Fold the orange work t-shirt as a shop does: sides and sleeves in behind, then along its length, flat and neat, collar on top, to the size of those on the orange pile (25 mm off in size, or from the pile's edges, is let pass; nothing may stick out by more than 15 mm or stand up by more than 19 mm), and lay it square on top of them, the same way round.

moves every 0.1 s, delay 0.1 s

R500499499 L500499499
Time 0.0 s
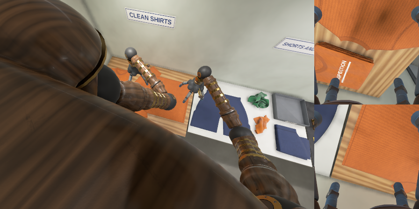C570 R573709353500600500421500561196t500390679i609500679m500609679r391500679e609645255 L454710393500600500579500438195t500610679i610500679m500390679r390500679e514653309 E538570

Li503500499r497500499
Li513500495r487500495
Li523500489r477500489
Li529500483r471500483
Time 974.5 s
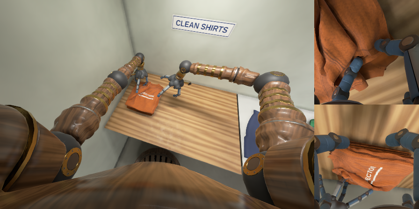C560 R528686394476597508422485440174t500445677i560500679m500639661r363500662e624589326 L459714435495598480403500523036t500534679i646500658m502478679r354500657e443610351 E505560

L502500494m499505500
L502500494m499505500
L502500494m499505500
L502500494m499505500
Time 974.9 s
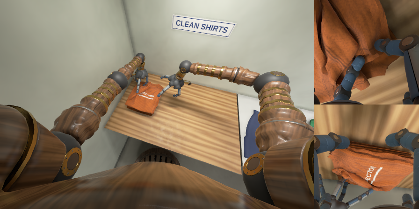C560 R528686394476597508422485440174t500445677i560500679m500639661r363500662e624589326 L460714435495598480403500523031t500534679i646500658m501484679r354500657e443611351 E505560

L502500493m498505500
L502500493m498505500
L502499494m499505500
Lm499505500
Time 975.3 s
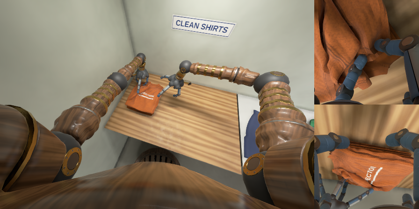C560 R528686394476597508422485440174t500445677i560500679m500639661r363500662e624589326 L461714434495598480403499523025t500534679i646500658m501490679r354500657e442612351 E505560

L501499495m499506502
Lm499506502
Lt500496499m499507498
Lt500487495i495500504m499516488r504500504
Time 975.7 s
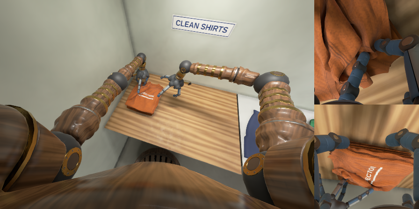C560 R528686394476597508422485440174t500445677i560500679m500639661r363500662e624589326 L462713434495598480403500523017t500533679i646500658m501497681r354500657e442612351 E505560

Lt500479490i492500506m499529478r507500506
Lt500478488i492500506m499529476r508500506
Lt500482490i492500506m499524481r508500506
L499498495i492500506r508500506
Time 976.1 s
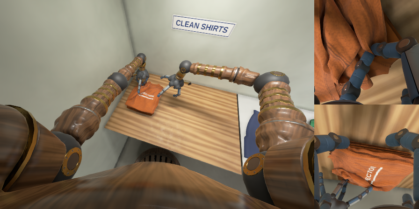C560 R528686394476597508422485440174t500445677i560500679m500639661r363500662e624589326 L462714434495598480403500523000t500524676i638500663m501508674r362500664e442612350 E505560

Li492500505r508500505
Li492500505r508500505
Li492500505m499524481r508500505
Li492500504r508500505
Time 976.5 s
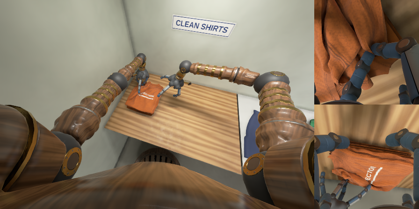C560 R528686394476597508422485440174t500445677i560500679m500639661r363500662e624589326 L462714434495598480403500523000t500524676i628500670m501508674r371500670e442612350 E505560

Li492500504r509500505
Li493500504r508500504
Lr506500503
Li495500503r504500502
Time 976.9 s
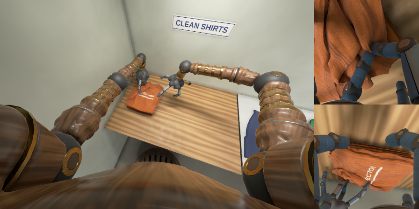C560 R528686394476597508422485440174t500445677i560500679m500639661r363500662e624589326 L462714434495598480403500523000t500525676i620500675m500508674r381500676e442612350 E505560

hold
hold
hold
L499497496
L499495495501500499500
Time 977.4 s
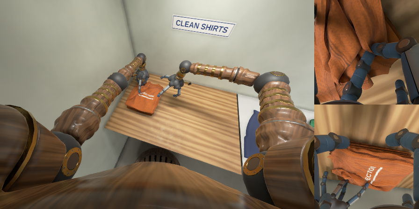C560 R528686394476597508422485440174t500445677i560500679m500639661r363500662e624589326 L462714434495598480403500523000t500525676i616500677m500508674r384500677e442612350 E505560

L499493495502500499500
L498494496
L499493497502500499500
L501492497503500499500m500524481
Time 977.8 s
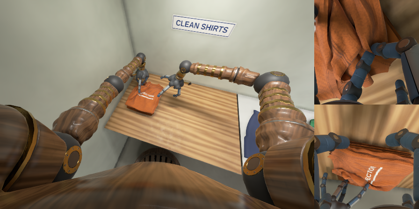C560 R528686394476597508422485440174t500445677i560500679m500639661r363500662e624589326 L462712433496598482403500523000t500525676i616500677m500508674r384500677e437616348 E505560

L500493497
L500492498502500499500
L501492498503500499500
L501494497e496498500
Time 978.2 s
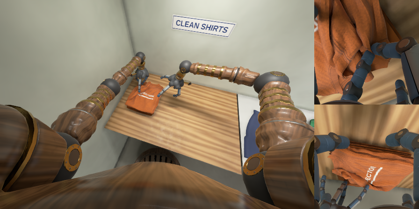C560 R528686394476597508422485440174t500445677i560500679m500639661r363500662e624589326 L462709433497599486403500523000t500525676i616500677m500509674r384500677e430620346 E505560

L501495498502500500500
L501495499502500499500
L501497499501500499500
L501497499
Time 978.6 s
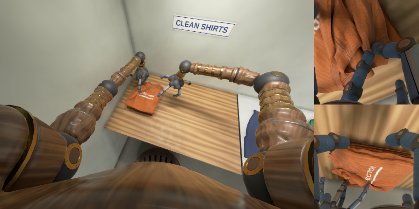C560 R528686394476597508422485440174t500445677i560500679m500639661r363500662e624589326 L463707433497599489403500523000t500525676i616500677m500509674r384500677e426621344 E505560

L501497499501500500500
hold
hold
hold
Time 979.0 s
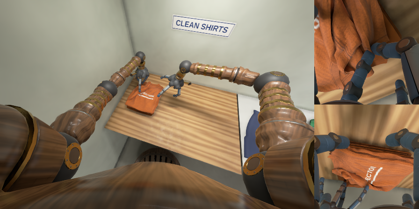C560 R528686394476597508422485440174t500445677i560500679m500639661r363500662e624589326 L463707434497599490403500523000t500525676i616500677m500509674r384500677e426622344 E505560

L501498497
L502497497
L503496496
L504495496
L505495495
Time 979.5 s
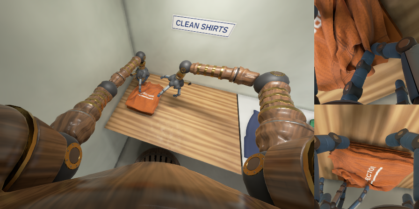C560 R528686394476597508422485440174t500445677i560500679m500639661r363500662e624589326 L464706433497599490403500523000t500525676i616500677m500509674r384500677e426622344 E505560

L505495495
L505495495
L505494495
L505495495
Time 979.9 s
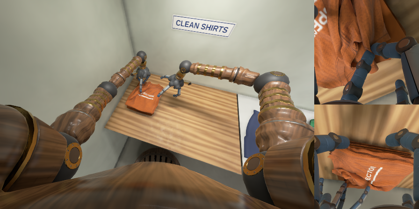C560 R528686394476597508422485440174t500445677i560500679m500639661r363500662e624589326 L467704432497599490403500523000t500525676i616500677m500509674r384500677e425623343 E505560

L504496495
L503496496
L502497497
hold
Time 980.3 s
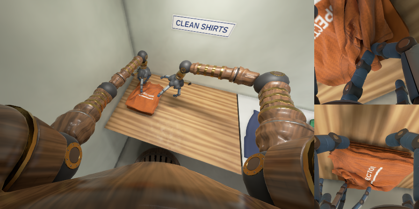C560 R528686394476597508422485440174t500445677i560500679m500639661r363500662e624589326 L469703430497599490403500523000t500525676i616500677m500509674r384500677e425624343 E505560

hold
L500498498
hold
hold
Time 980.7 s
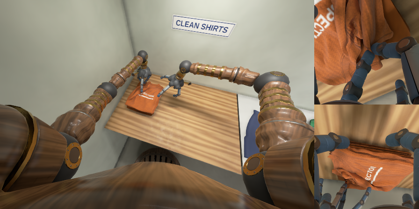C560 R528686394476597508422485440174t500445677i560500679m500639661r363500662e624589326 L469702430497599490403500523000t500525676i616500677m500509674r384500677e425624343 E505560

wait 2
L498500500
L497502501
L495503501
L494503501499500500500
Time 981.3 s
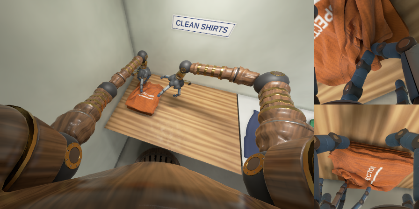C560 R528686394476597508422485440174t500445677i560500679m500639661r363500662e624589326 L468703431498599490403500523000t500525676i616500677m500509674r384500677e425623343 E505560

L493504502
L493505502
L493505502500500501500
L493505502499500501500
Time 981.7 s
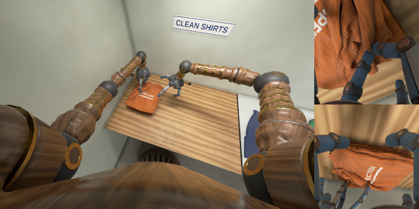C560 R528686394476597508422485440174t500445677i560500679m500639661r363500662e624589326 L465706432497599488403500523000t500525676i616500677m500509674r384500677e426622344 E505560

L493505502
L493506501
L494507500499500500500
L494506500
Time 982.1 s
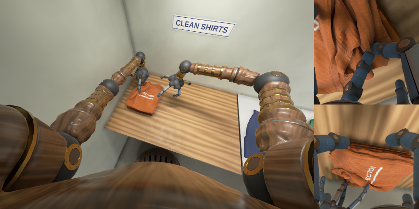C560 R528686394476597508422485440174t500445677i560500679m500639661r363500662e624589326 L462709434497599487403500523000t500525676i616500677m500509674r384500677e428620345 E505560

L495505500
L496505500500500500500
L497504500499500500500
L497503499
